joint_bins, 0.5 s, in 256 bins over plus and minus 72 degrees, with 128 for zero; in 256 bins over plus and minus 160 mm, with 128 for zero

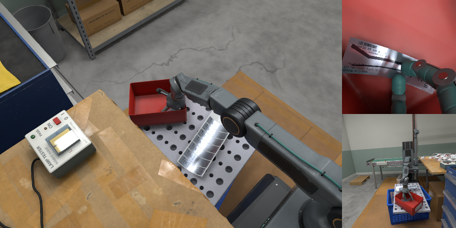R joints 3 89 30 -16 60 79, 789 -36 413, 18 0 -98, -14 -99 -2, 58, tips 0 -88 145, 10 6 147, -11 6 147. Torso joints 240. Camera 313 415 1470, 38 -34 -86, -68 -73 0

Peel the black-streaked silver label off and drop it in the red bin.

128 119 148 135 116 119 104 128 128 128 128 128 128 129 128 127 128
